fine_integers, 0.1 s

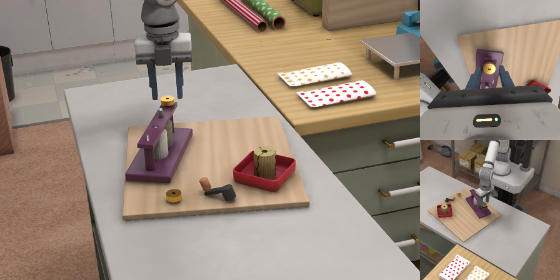R 604 169 125, 1 0 -100, 96 -28 0, 40. Camera 299 -1129 708, 26 85 -47, 95 -31 -4
60367,16856,12470,25150,18779,66,4026

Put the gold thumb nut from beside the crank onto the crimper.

60133,15824,13475,23618,20615,92,4326
